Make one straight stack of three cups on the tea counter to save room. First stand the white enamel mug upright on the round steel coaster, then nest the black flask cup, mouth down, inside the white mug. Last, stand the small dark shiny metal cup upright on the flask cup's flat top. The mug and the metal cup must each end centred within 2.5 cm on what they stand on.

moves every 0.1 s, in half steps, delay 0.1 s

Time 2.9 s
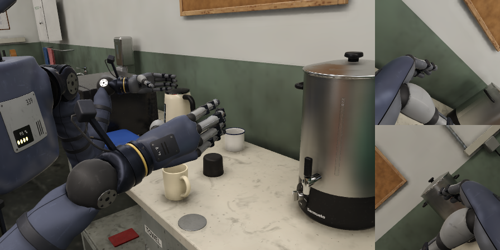C517 R495541400521499598594471480096t515488623i521606624m504606625r487607622l472604602e403591324 L473551551577506437436509423096t515512623i521394624m504394625r487393622l472396602e403616519

hold
R500496500 L500496500
R500484500e500484500 L500484500e500484500
R500470500e500468500 L500470500e499468497
R498456499e500458500 L500458500e500458500
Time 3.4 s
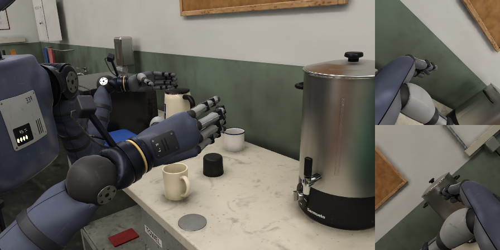C517 R495539400521499598594471480096t515488623i521606624m504606625r487607622l472604602e403590324 L473549551577506437436508423096t515512623i521394624m504394625r487393622l472396602e403615519

R498448499e504456500 L498450499e501456507
R500448500e504456500 L498448499e500456509
R502456501e502458501 L500456500e501458503
R500462500e500460500 L502460501e501460498
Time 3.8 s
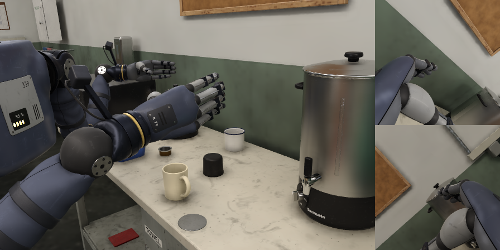C517 R495528400521499598594471480096t515488623i521606624m504606625r487607622l472604602e404580324 L473538551577506437436509423096t515512623i521394624m504394625r487393622l472396602e404605520

R500458500e500458500 L500458500e500458500
R498456499e500458500 L500456500e499458502
R499458502e500458500 L500458500e500458500
R499460502e498458499 L500460500e499460497
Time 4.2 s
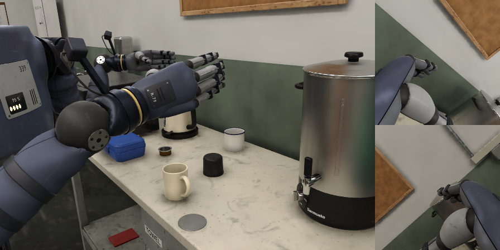C517 R495518400521499598594471480096t515488623i521606624m504606625r487607622l472604602e404571324 L473528551577506437436509423096t515512623i521394624m504394625r487393622l472396602e404596520

R500460500e498458499 L500462500e500460496
R501468498e496462500 L500468500e498462490
R501480498e493472501 L500480500e499472488
R500494500
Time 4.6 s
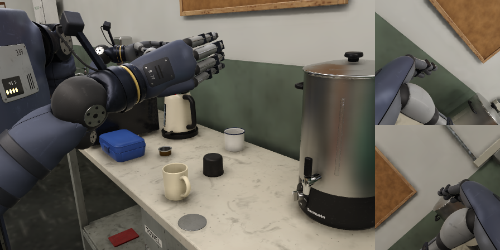C517 R495511400521499598594471480096t515488623i521606624m504606625r487607622l472604602e404562324 L473521551577506437436509423096t515512623i521394624m504394625r487393622l472396602e403587519

hold
R500500500 L500500500
hold
hold
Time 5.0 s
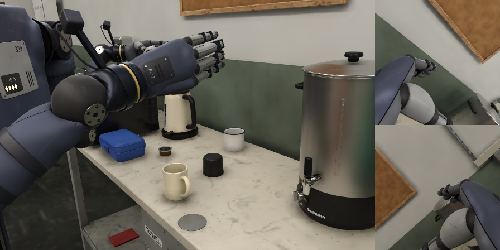C517 R495511400521499598594471480096t515488623i521606624m504606625r487607622l472604602e403561324 L473521551577506437436509423096t515512623i521394624m504394625r487393622l472396602e403586518

L504504502501496503500
L513510506501492507500
L526522510500488515500
L537532514499482522500
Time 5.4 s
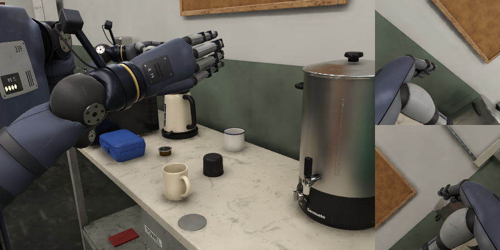C517 R495511400521499598594471480096t515488623i521606624m504606625r487607622l472604602e403561324 L475523552579509440439507421096t515512623i521394624m504394625r487393622l472396602e403586518

L546540519502478525500
L548544519503474528500
L548546519503474528500
L549546518501474527500
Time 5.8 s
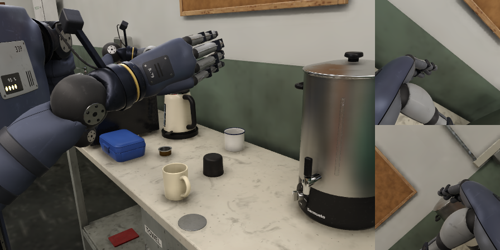C517 R495511400521499598594471480096t515488623i521606624m504606625r487607622l472604602e403561324 L485532557585525454453497412096t515512623i521394624m504394625r487393622l472396602e403585520

L551548518500474529500
L550548520502472529500
L548550519502472529500
L549552518502474529500
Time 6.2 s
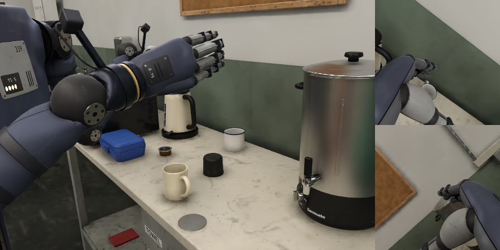C517 R495511400521499598594471480096t515488623i521606624m504606625r487607622l472604602e403561324 L496543561585544471472489404096t515512623i521394624m504394625r487393622l472396602e408585521

L555560520502474529500
L559566524502474529500
L562570523500474529500
L562572523501474527500
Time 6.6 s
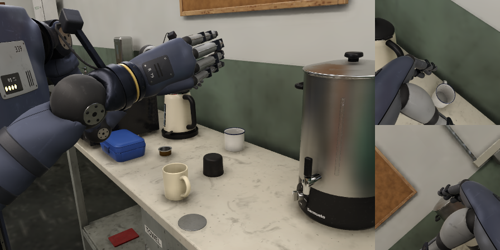C517 R495511400521499598594471480096t515488623i521606624m504606625r487607622l472604602e403561324 L508558567578562487494486401096t515512623i521394624m504394625r487393622l472396602e417583522

L560574522503474528500
L558574522502474529500
L558576522502474529500
L556578521503474528500e564470500
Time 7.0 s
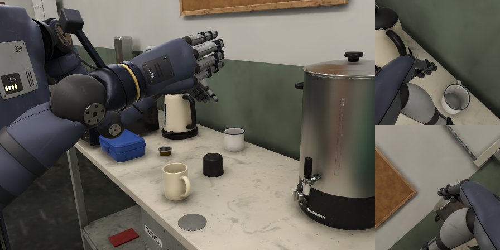C517 R495511400521499598594471480096t515488623i521606624m504606625r487607622l472604602e403561324 L521574572564577501516488402096t515512623i521394624m504394625r487393622l472396602e429580521

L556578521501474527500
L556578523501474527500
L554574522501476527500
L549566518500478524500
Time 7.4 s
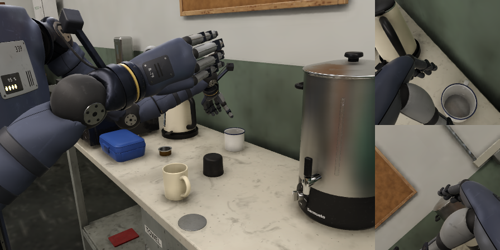C517 R495511400521499598594471480096t515488623i521606624m504606625r487607622l472604602e403561324 L531590577548587511534494406096t515512623i521394624m504394625r487393622l472396602e444572520

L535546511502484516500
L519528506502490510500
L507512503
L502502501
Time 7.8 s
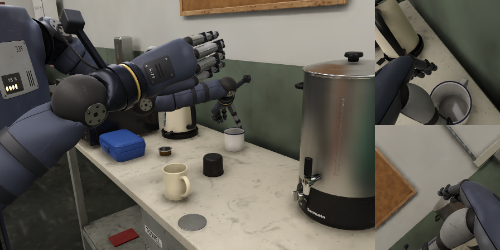C517 R495511400521499598594471480096t515488623i521606624m504606625r487607622l472604602e403561324 L539601580533593518546501411096t515512623i521394624m504394625r487393622l472396602e458560520

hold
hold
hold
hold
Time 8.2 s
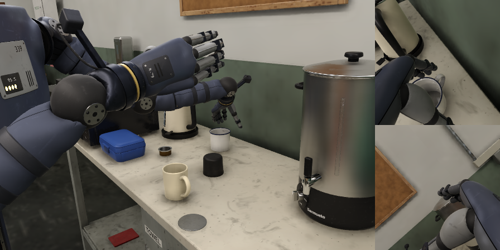C517 R495511400521499598594471480096t515488623i521606624m504606625r487607622l472604602e403561324 L539601580533593517546500411096t515512623i521394624m504394625r487393622l472396602e458559520

L488504503
L473510507499496502500
L453520512499492502500
L443530516499492502500
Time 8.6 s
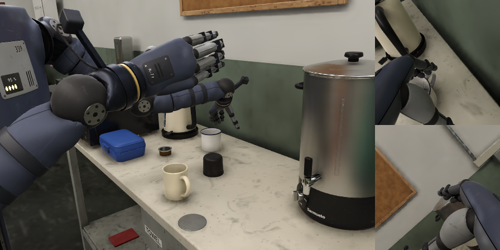C517 R495511400521499598594471480096t515488623i521606624m504606625r487607622l472604602e403561324 L535603581533593518547500412096t515512623i521394624m504394625r487393622l472396602e456561520

L456544511
L478550505498498499500
L494548499498498499500
L497550497m497504502
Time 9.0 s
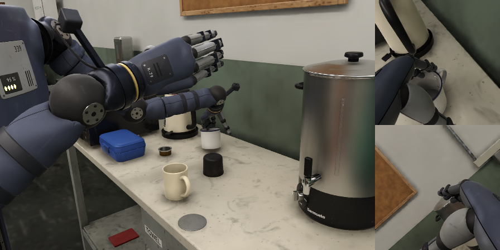C517 R495510400521499598594471480096t515488623i521606624m504606625r487607622l472604602e403561324 L527609584532593520550501413096t515512623i521394624m510387623r488393622l472396602e450567521

L501540494m495510503
Lm496508502
Lm498502500
Lm499499500
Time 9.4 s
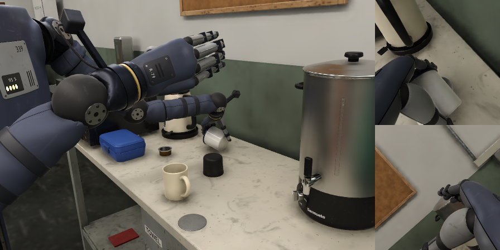C517 R496511400521500598594471480096t515488623i521606624m504606625r487607622l472604602e403561324 L527616583532593518550500414096t515513623i521394624m504396626r487393622l472395602e450567520

hold
hold
hold
hold
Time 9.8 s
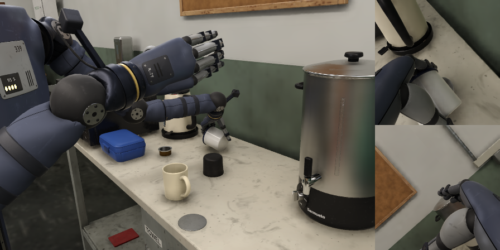C517 R495511400521499598594471480096t515488623i521606624m504606625r487607622l472604602e403561324 L527615583532593518550500414096t515513623i521394624m503394626r487393622l472395602e450567520

L500500500
hold
hold
hold
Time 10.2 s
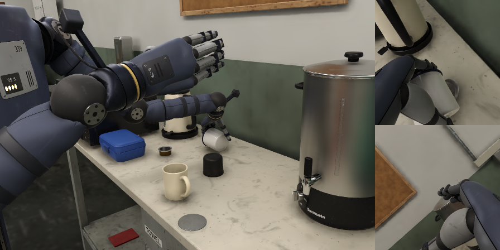C517 R495511400521499598594471480096t515488623i521606624m504606625r487607622l472604602e403561324 L527615583532593518550500414096t515513623i521394624m503394626r487393622l472395602e450567520

hold
hold
L500486500
L500468500
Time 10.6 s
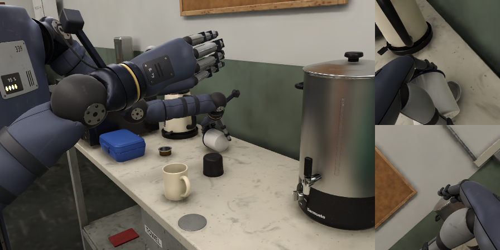C517 R495511400521499598594471480096t515488623i521606624m504606625r487607622l472604602e403561324 L527615583532593518550500414096t515512623i521394624m503394626r487393622l472395602e450567520

L500442500
L497426501500502500500
L495440502503514499500
L491468500503526497500
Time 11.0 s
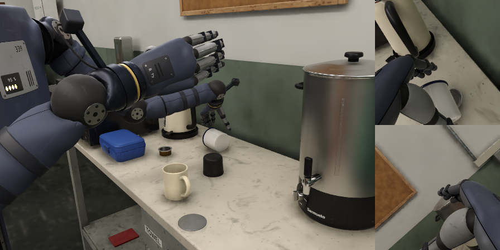C517 R495511400521499598594471480096t515488623i521606624m504606625r487607622l472604602e403561324 L527602583533593518549500413096t515512623i521394624m503394626r487393622l472395602e450567521

L490486502504534495500e448528518
L492494503506536496500e444526523
L493498501506538496500
L493498501505538494500
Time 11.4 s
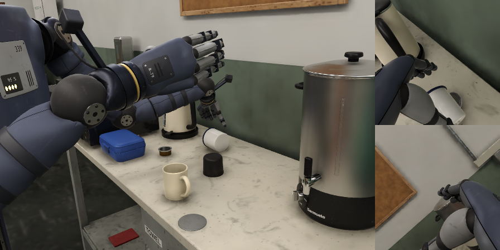C517 R495511400521499598594471480096t515488623i521606624m504606625r487607622l472604602e403561324 L525600583539591513526503403096t515512623i521394624m503394626r487393622l472395602e440572524

L492496503505538494500
L490498502504538495500
L490500502504538495500
L492500503505536494500
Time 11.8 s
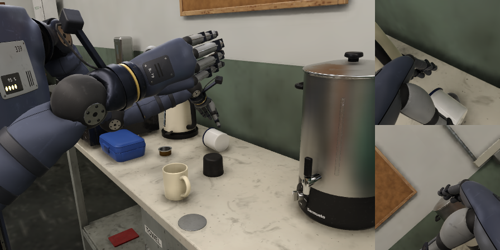C517 R495511400521499598594471480096t515488623i521606624m504606625r487607622l472604602e403561324 L524599583544590504497506400096t515512623i521394624m504394626r487393622l472395602e428576529

L492500503505536494500
L493500501507538494500
L490502502506538496500
L490504502504538495500e452482544
